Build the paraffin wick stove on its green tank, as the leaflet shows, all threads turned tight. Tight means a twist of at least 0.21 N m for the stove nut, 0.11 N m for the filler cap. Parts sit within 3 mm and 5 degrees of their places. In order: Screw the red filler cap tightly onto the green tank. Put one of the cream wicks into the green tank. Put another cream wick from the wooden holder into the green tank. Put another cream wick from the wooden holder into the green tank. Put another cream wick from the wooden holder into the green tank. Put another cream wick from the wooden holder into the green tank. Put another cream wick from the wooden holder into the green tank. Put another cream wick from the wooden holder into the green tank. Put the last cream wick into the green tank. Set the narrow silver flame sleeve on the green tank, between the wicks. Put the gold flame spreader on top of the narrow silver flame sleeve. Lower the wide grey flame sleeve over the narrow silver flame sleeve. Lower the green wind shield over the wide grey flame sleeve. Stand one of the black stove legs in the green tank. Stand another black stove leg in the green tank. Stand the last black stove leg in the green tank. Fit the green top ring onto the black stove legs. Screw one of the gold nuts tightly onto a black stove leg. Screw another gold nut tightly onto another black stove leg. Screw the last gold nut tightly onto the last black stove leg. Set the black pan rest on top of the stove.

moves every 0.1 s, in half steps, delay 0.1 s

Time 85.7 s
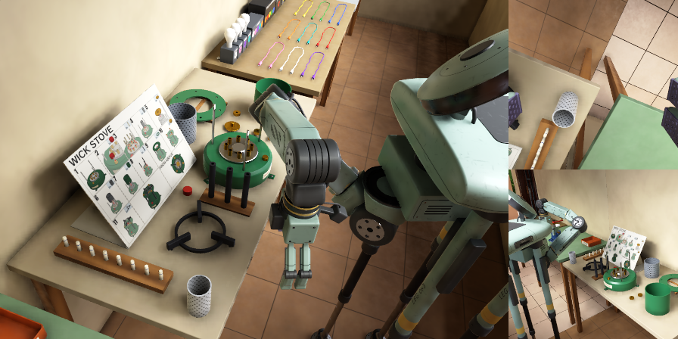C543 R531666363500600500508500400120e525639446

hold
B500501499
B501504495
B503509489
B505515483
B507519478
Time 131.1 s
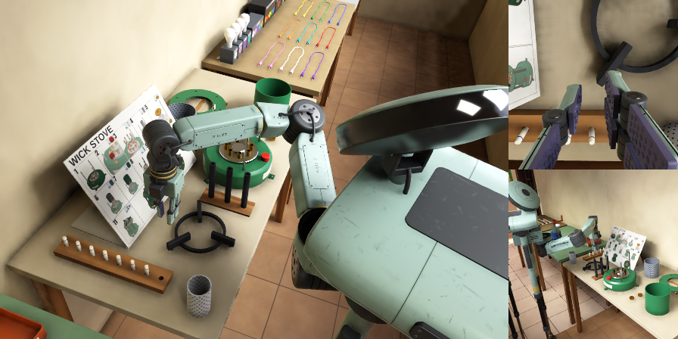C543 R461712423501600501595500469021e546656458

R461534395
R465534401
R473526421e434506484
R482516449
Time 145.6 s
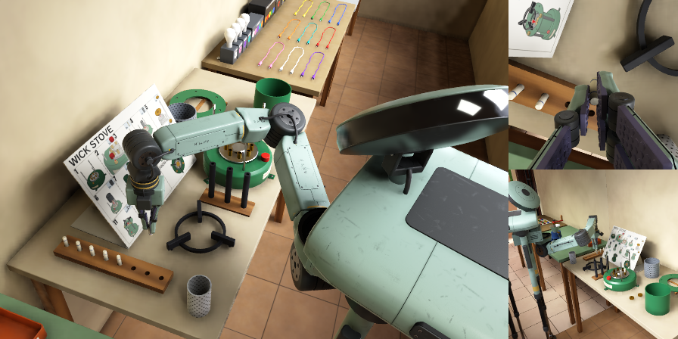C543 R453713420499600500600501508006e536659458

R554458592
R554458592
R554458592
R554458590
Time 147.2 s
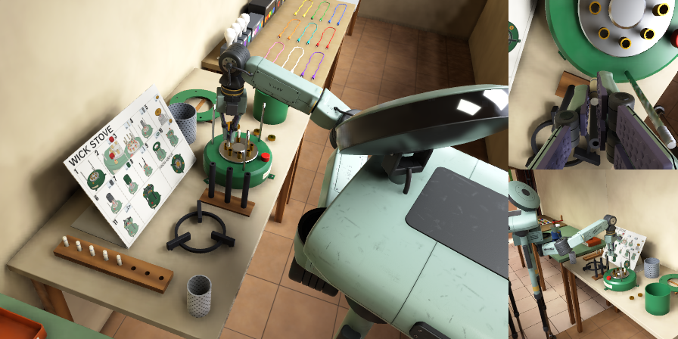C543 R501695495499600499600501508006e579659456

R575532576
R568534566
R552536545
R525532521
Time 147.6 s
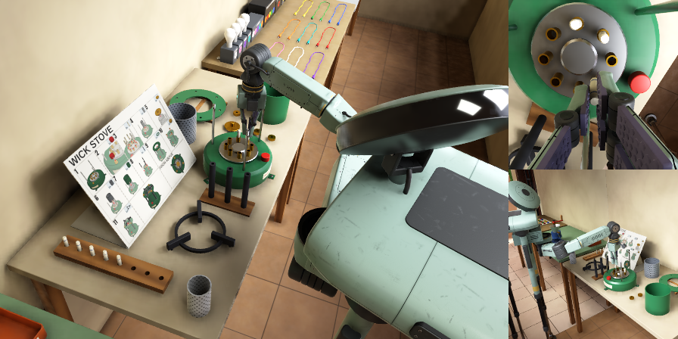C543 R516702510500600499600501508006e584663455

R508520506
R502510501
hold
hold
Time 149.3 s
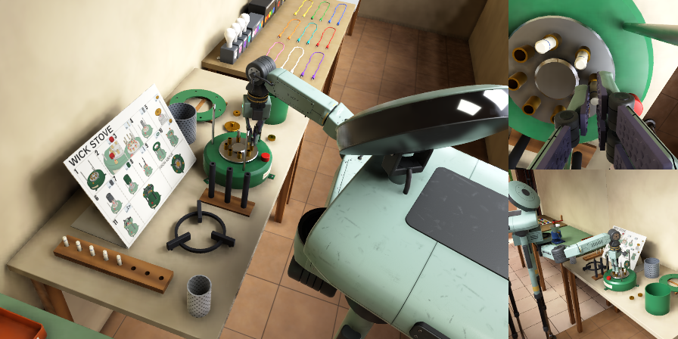C543 R519712513500600500600500508006e587668455

R500506500
hold
hold
R500500500500500500511
hold
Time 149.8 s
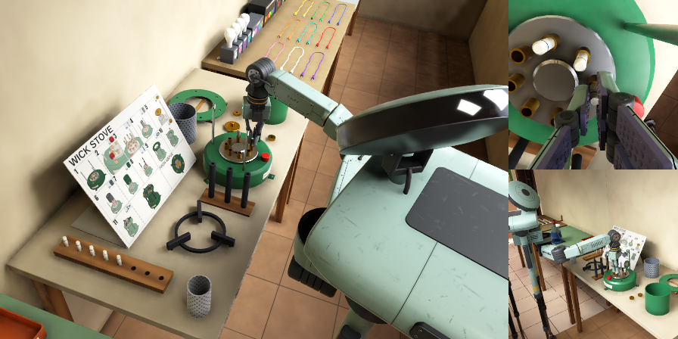C543 R519713513500600500600500508006e587669455

hold
R500502500
hold
hold
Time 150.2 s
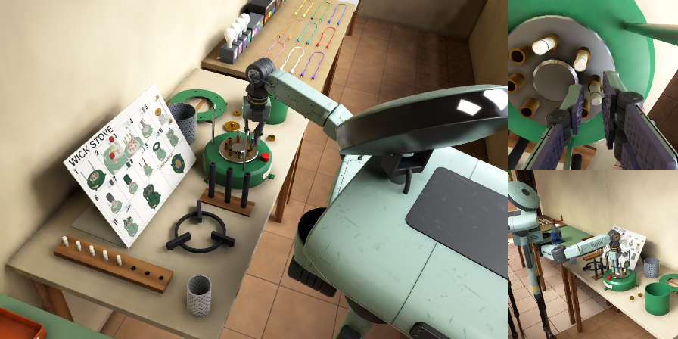C543 R519713513500600500600500508017e587669455

hold
hold
R500482500
R496464498500502500505
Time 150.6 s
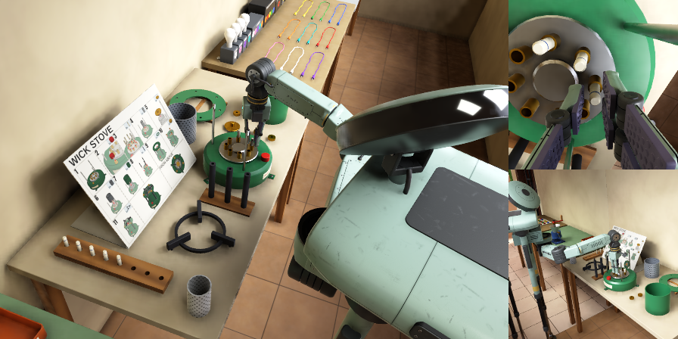C543 R519713513500600500600500508017e587669455

R478442485500506500500
R456434468500510500500
R432438448500516500500
R424458433501518498500
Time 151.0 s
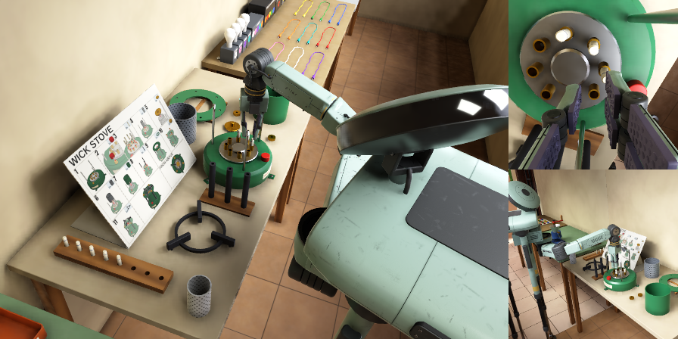C543 R515703510499600500600501504022e584663455

R417476423500518500500
R416488416498518499500e466488506
R420498413498518499500e463490507
R423502410500516500500e463490507
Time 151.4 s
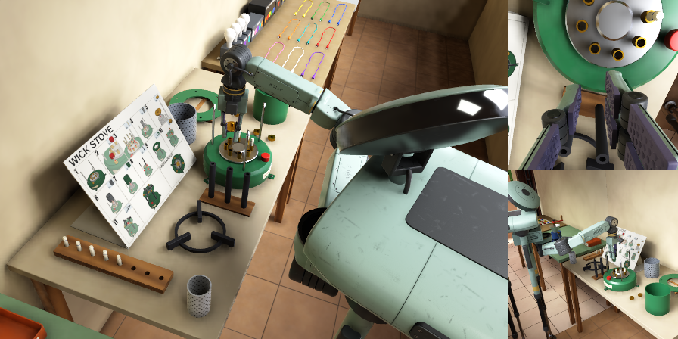C543 R499697495500600500600500491022e577658456

R426502409499514502500
R427504407499512502500
R427508407499512502500
R430514409497512501500
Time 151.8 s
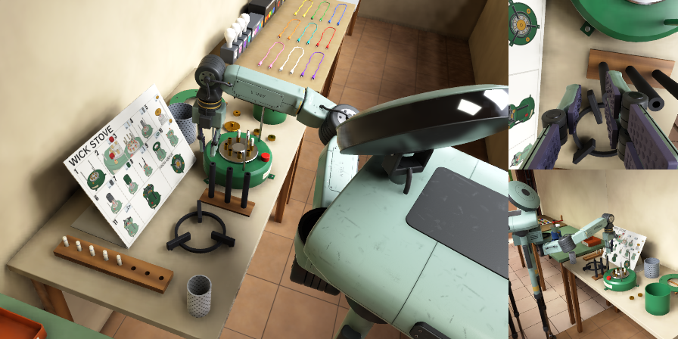C543 R483697476500600501598500481022e569655457

R431522407497512501500
R432530406498510499500
R435532409500510500500
R435532409499510502500
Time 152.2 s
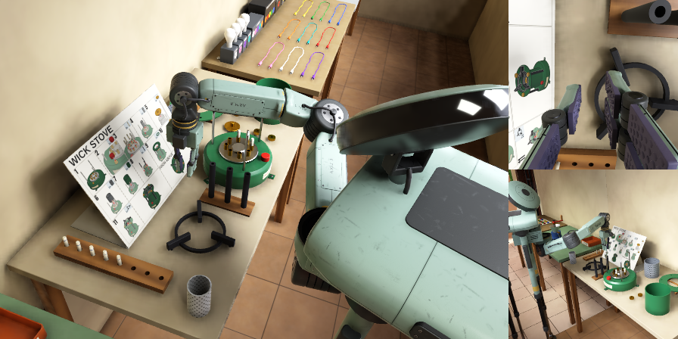C543 R469701457501600500596499473022e558653458

R434534406499510502500e429504500
R436534407499508502500e424506497
R436536405500508500500e420510495
R437534408500508500500e415530497
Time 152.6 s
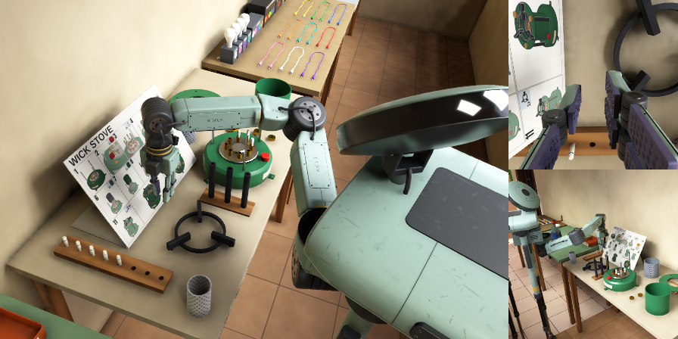C543 R456708438500600500594500466022e544653457

R438534406499508502500e412536494
R436534405499508502500e412524485
R440532407500508500500e415508475
R442530413499508502500
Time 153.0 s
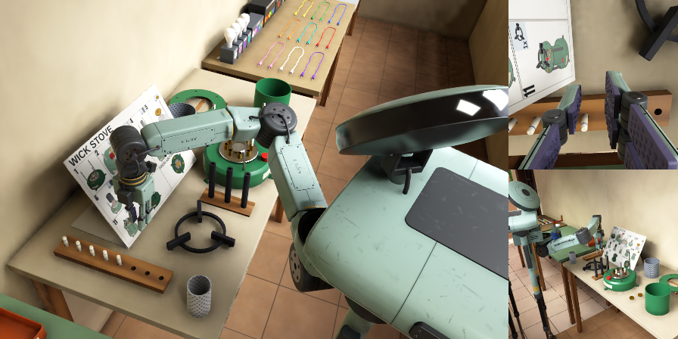C543 R443715419500600500592500461022e526658455

R457526433499506502500
R471516455499504502500
R486506478
hold
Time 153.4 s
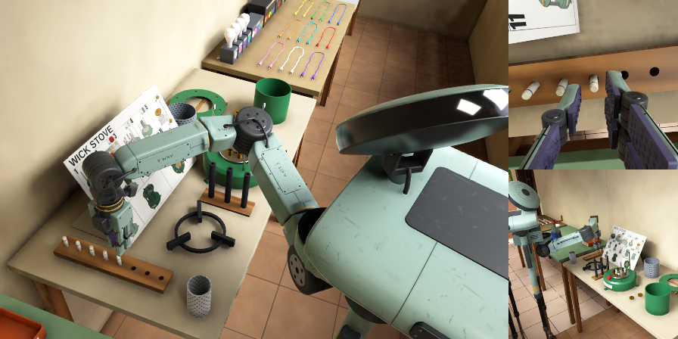C543 R434721405500600500590500457022e512659450

hold
hold
hold
R502512501
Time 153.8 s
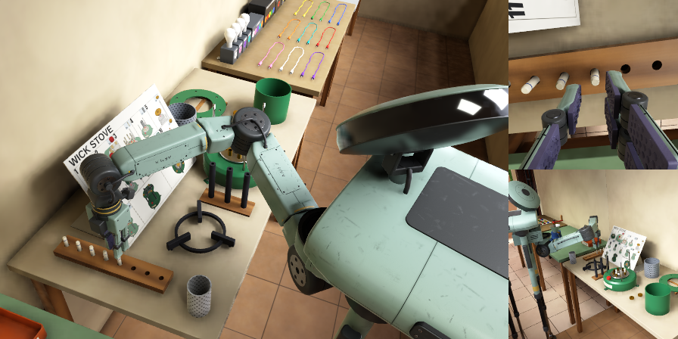C543 R433721404500600500590500457022e511659449

R502524501
R501542503
R499548502
R500542500
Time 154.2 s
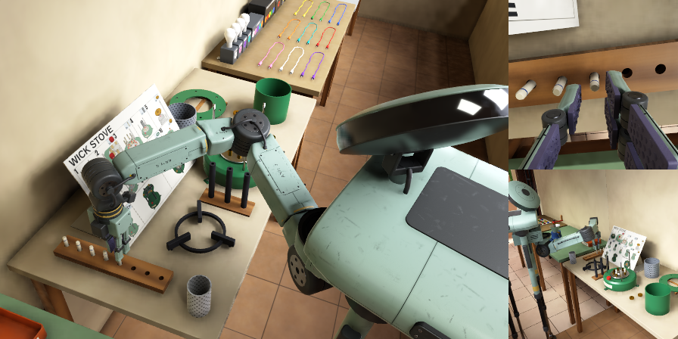C543 R433725404500600500590500457022e511661450

R500526500
R501512498
hold
R500500500
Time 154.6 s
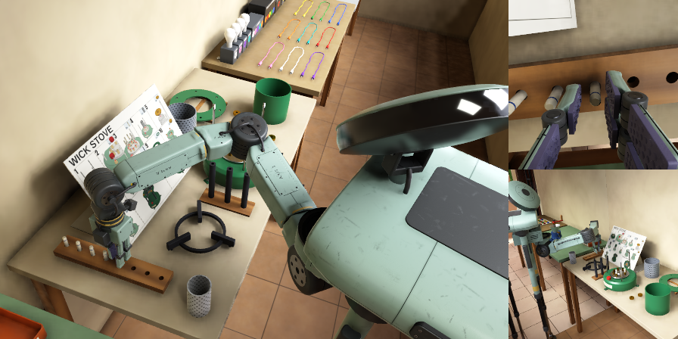C543 R433732404500600500590500457022e511663451

R499498502500500500478
hold
R500500500
hold
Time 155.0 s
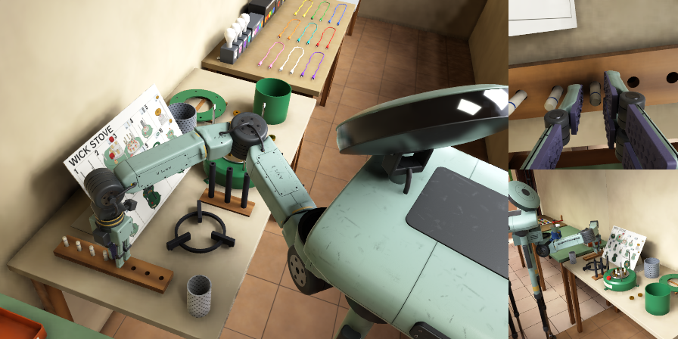C543 R433731404500600500590500457016e511663451

hold
hold
hold
hold
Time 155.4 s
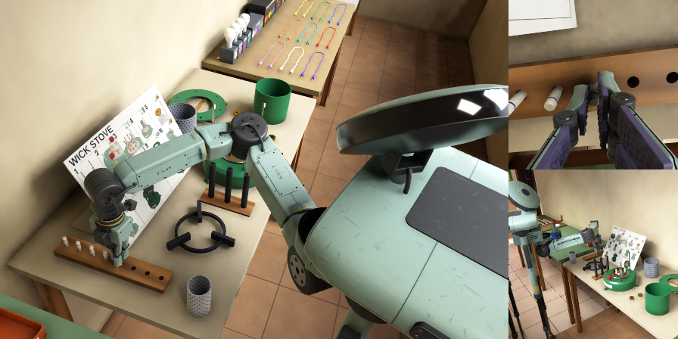C543 R433731404500600500590500457007e511663451

hold
hold
R500488500
R503472504
R509452518500504500500
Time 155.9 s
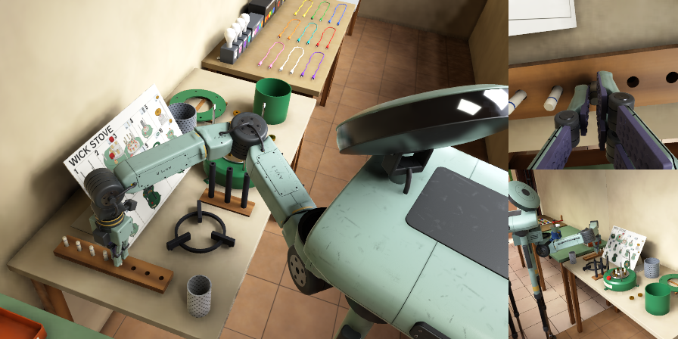C543 R433731404500600500590500457006e511663451

R520440536500506500500
R537450562500510500500e557484520
R550464586501514498500
R557476598499516497500
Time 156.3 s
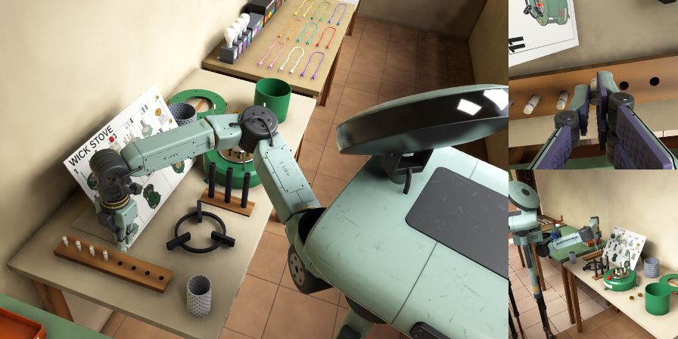C543 R437721411499600500588501453006e518658453

R560476602499516497500
R559476599500516500500
R556476600502516501500
R558478601501516498500
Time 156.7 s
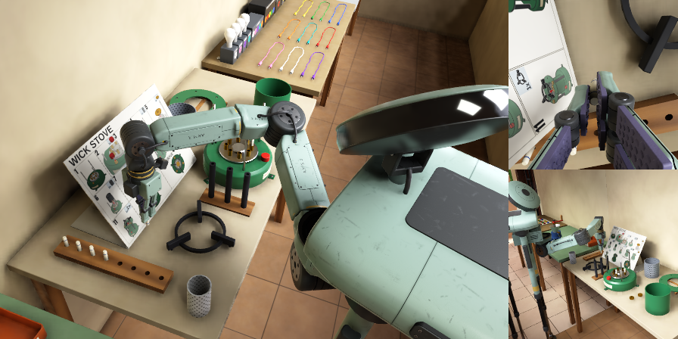C543 R449715431500600499583500444006e536657458

R558476601501516498500e574500507
R556478597500516500500e564502504
R557478598500516500500e562500501
R558476601501516498500e556498498
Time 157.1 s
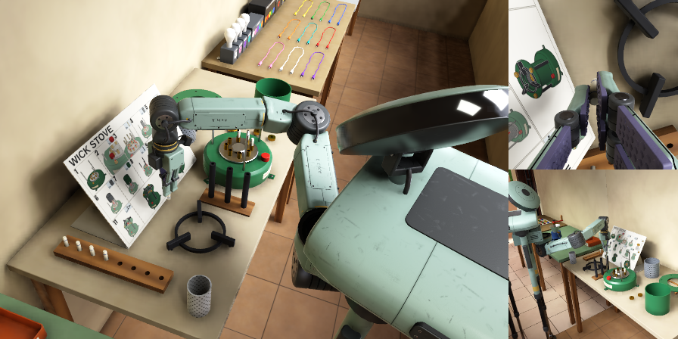C543 R461711451500600500576500435006e551657459

R559476599501516498500
R557476598503516499500
R557478598502516501500
R556478600502516501500
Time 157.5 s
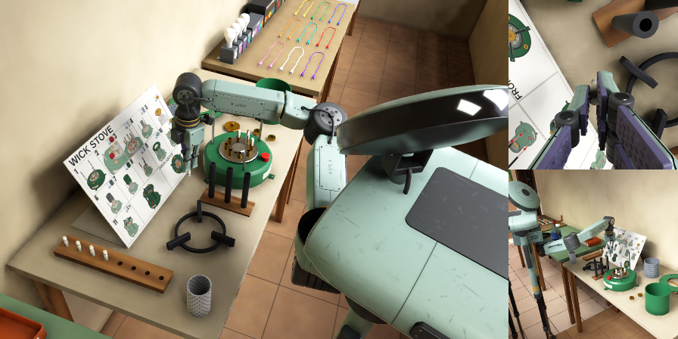C543 R473706472500600499568500426006e562656459

R557478598500516500500
R557476598501516498500
R557476598501516498500
R557478598503516499500
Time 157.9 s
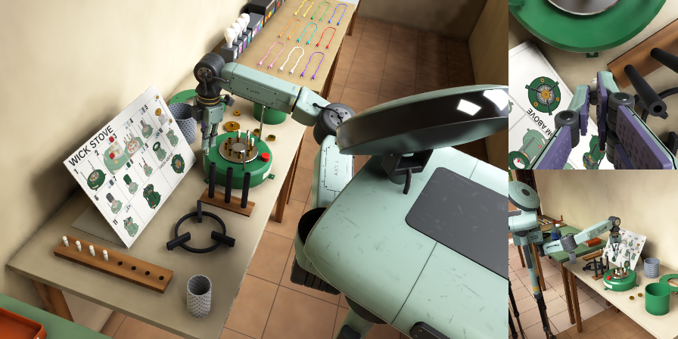C543 R485701492500600499559499419006e567656458

R556486597503516499500
R552508591503516499500
R547534582501514498500
R531546555
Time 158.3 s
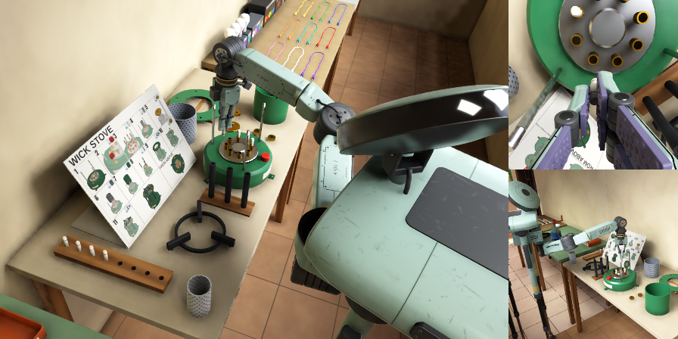C543 R496698512500600499549500413006e566656458

R514540527502504501500
R503524508
R501510503
hold
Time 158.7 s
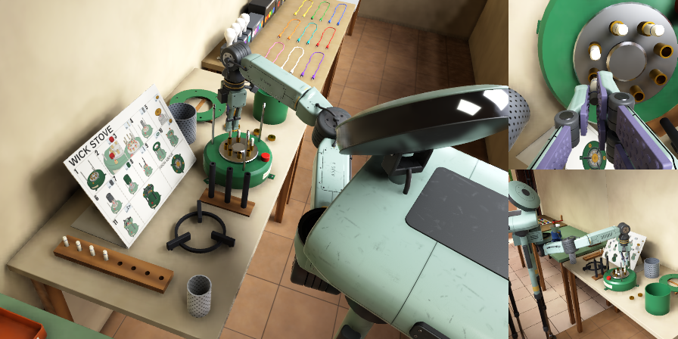C543 R501706520500600500545500411006e566660459

hold
hold
R498504499
R498506499
R498510499
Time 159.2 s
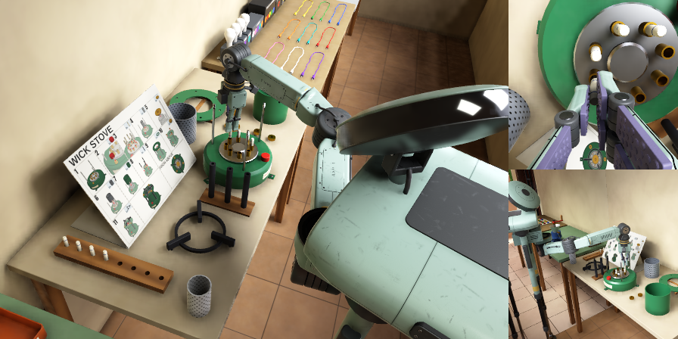C543 R501707520500600500545500411006e566660459

R500510500
R500512500
R500512500
R500514500
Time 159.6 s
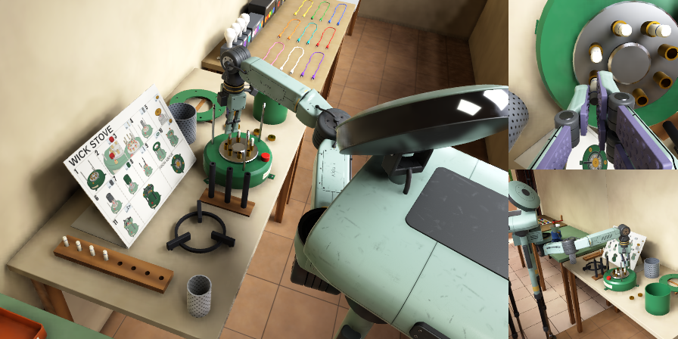C543 R501709520500600500545500411006e567661459

R500514500
R500512500
R500510500
R500512500
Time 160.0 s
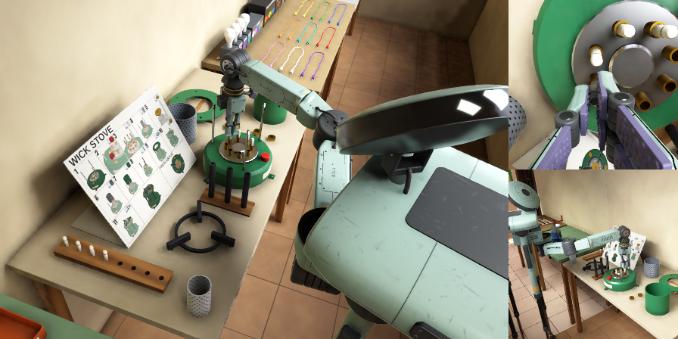C543 R501712520500600500545500411006e567662460

R500512500
hold
hold
R500502500500500500511
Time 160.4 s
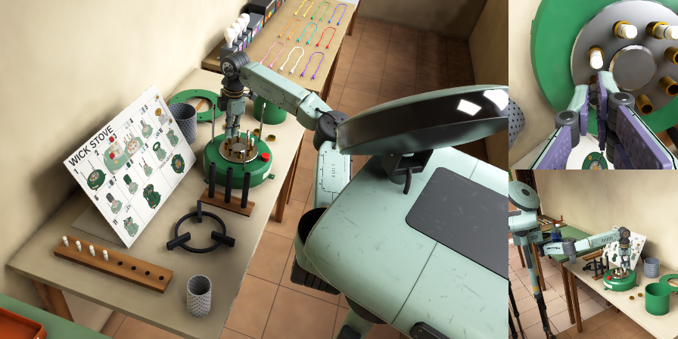C543 R501713520500600500545500411006e567663460

hold
hold
hold
hold
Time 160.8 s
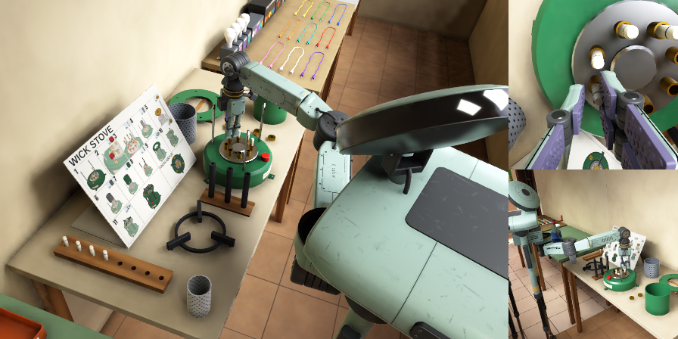C543 R501713520500600500545500411016e568663460

hold
R501486498
R498468495498500499505
R492446474500494500500e500482496
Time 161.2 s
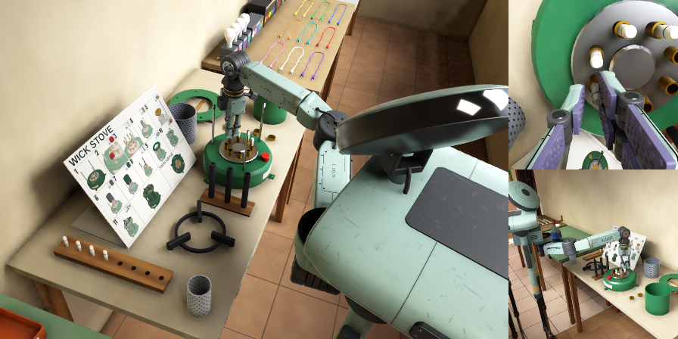C543 R501712520500600500545500411016e567663460

R483438448500488500500e509474491
R469452421500484500500
R457472404498480499500
R451486399498480499500
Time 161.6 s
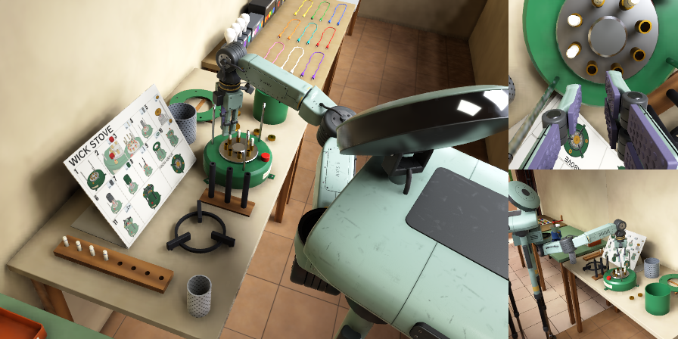C543 R496701508500600500553500415022e569658458

R446488399498482499500
R441488401500484500500
R437488399500486500500
R437494404497488501500
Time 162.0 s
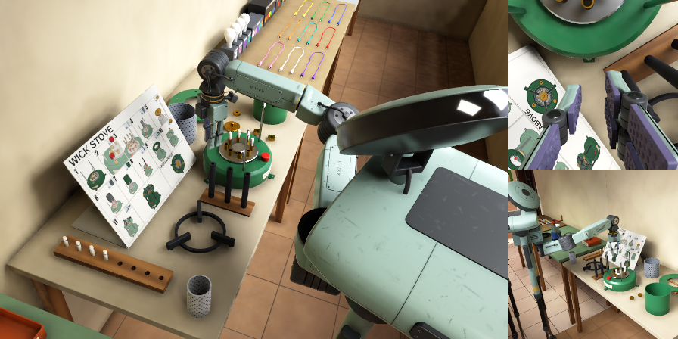C543 R485699487500600501563501423022e569654457

R436502405497488501500
R436514407497488501500e457502506
R434522406500488500500e450506507
R433528408500488500500
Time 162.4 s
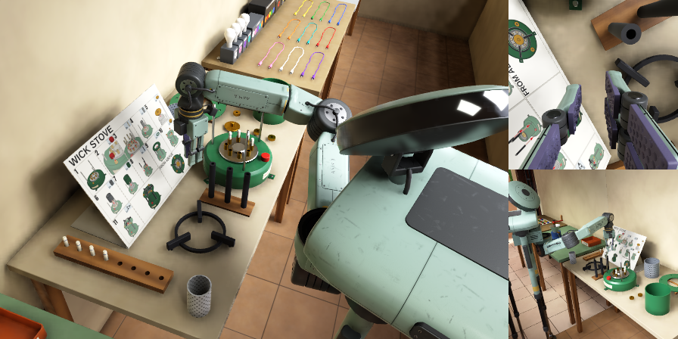C543 R472700468500600500569500428022e562652457

R432528410500488500500
R431528412497490501500
R433528413497490501500
R431528412499490502500
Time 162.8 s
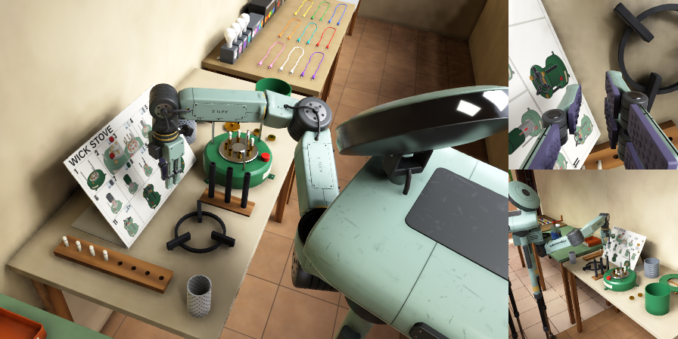C543 R458705449500600500575500434022e549653458

R431528412500490500500
R429528411500492500500e415512488
R429528413499492502500
R429530413499492502500
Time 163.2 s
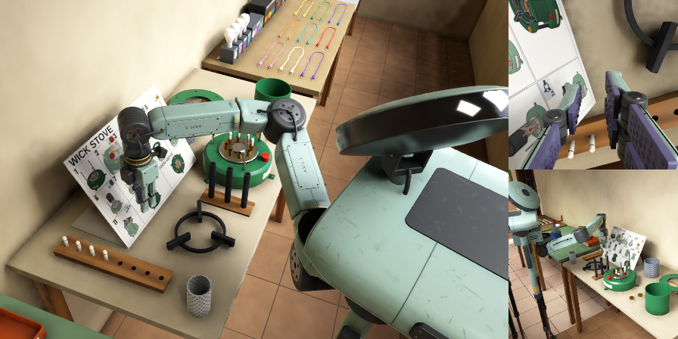C543 R444711431501600500579499439022e533654456

R429530413499492502500
R431532416500492500500
R437534423500492500500
R451528441499494502500
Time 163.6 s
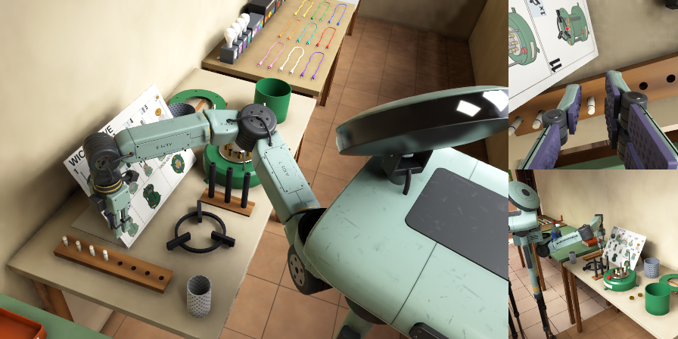C543 R430718414501600500582499443022e515656450

R467518462
R484508482
hold
hold
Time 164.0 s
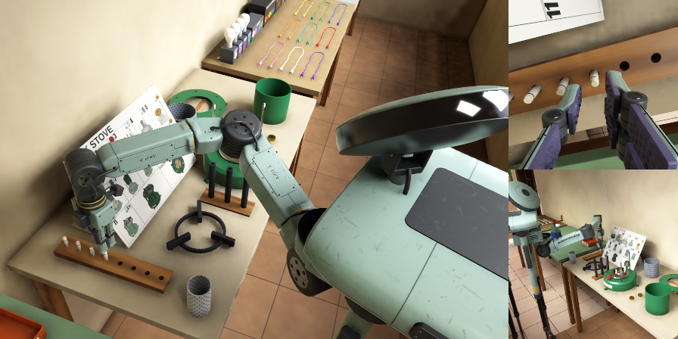C543 R424721407500600500583500445022e505658446

hold
R500510500500498500500
R500524500
R500542500
R499548502
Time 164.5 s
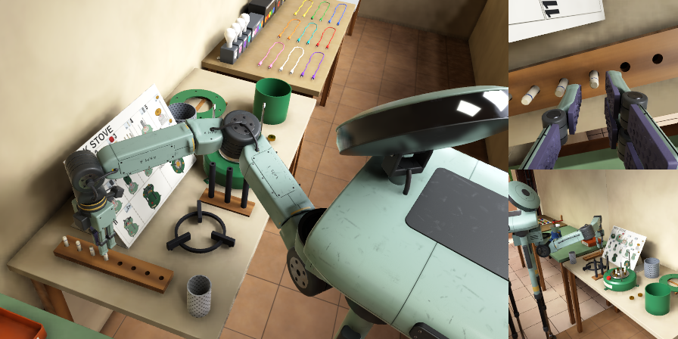C543 R424723407500600500584500446022e505659446

R499540502
R500526500
hold
hold
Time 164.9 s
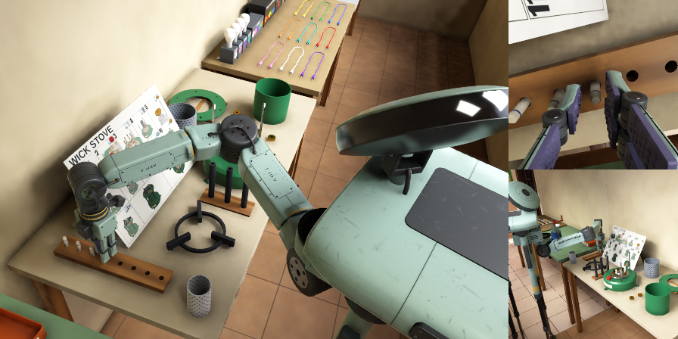C543 R424731407500600500584500446022e505663447

hold
R500500500500500500478
hold
hold
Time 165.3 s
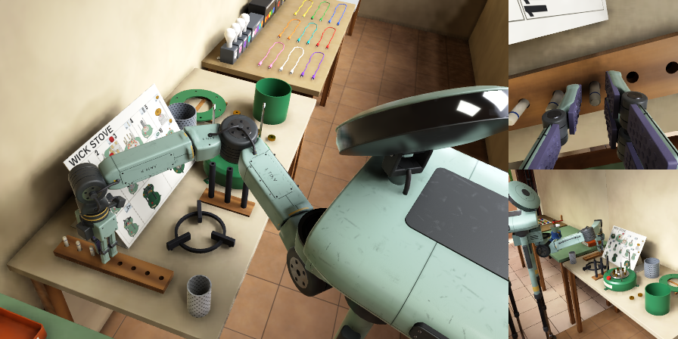C543 R424732407500600500584500446020e505663447

hold
hold
hold
hold
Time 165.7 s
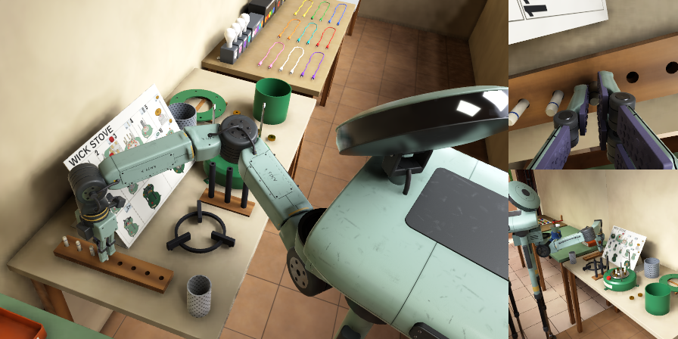C543 R424732407500600500584500446007e505663447

hold
hold
hold
R500488500
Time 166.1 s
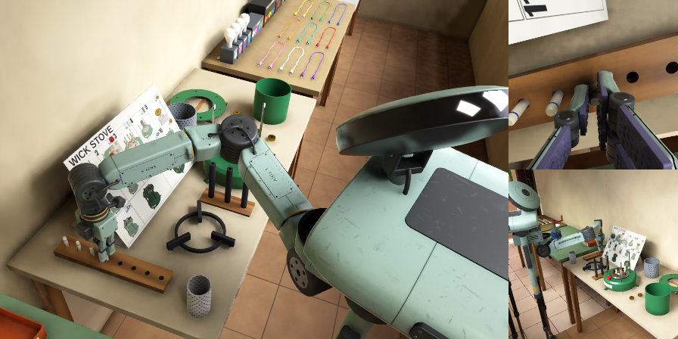C543 R424732407500600500584500446006e505663447

R502472501
R505450509e511480501
R511434519e520476505
R526428543e538472514
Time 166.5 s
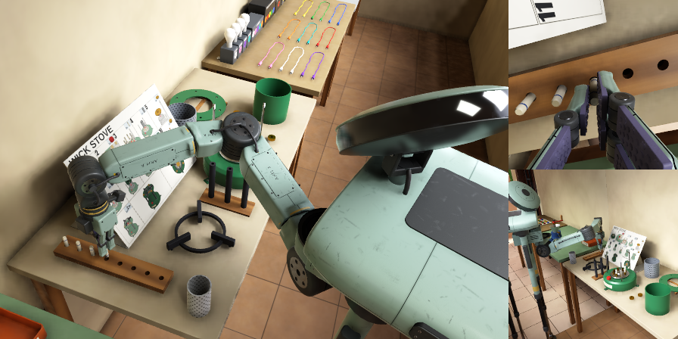C543 R424725408500600500584500446006e506661447

R539432567e557472520
R549446583e569478526
R554458588e571486527
R557474589
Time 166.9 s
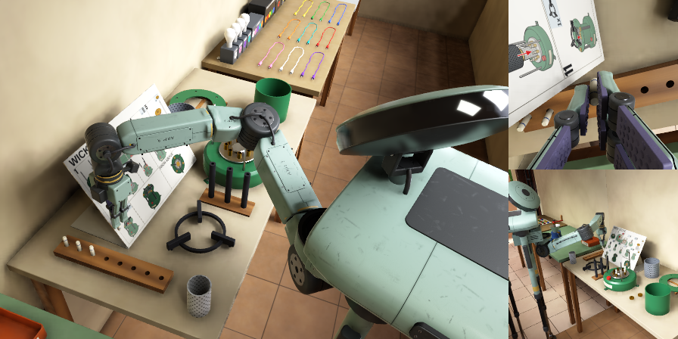C543 R433712422500600500584500445006e516656451

R561486595
R561490595
R561492591
R563492592
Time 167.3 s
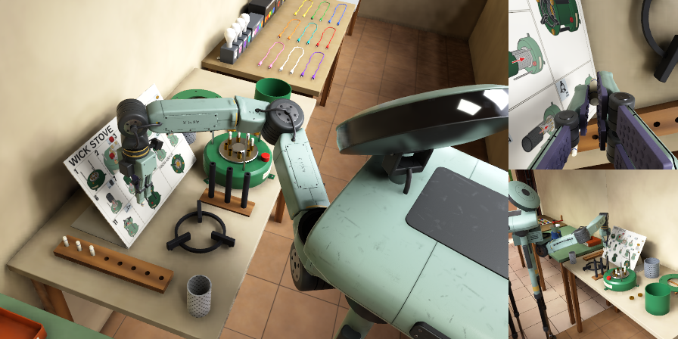C543 R446708443500600499584500446006e535655457

R566492594
R567490592
R566492589e563512508
R568492590
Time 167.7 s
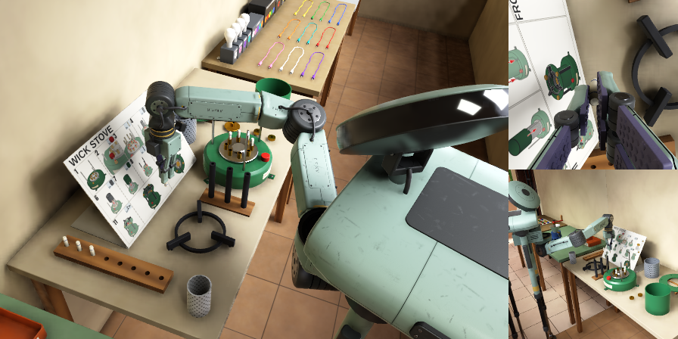C543 R458707459500600500584500446006e546655458

R570492586
R574490586
R575490580
R578492582
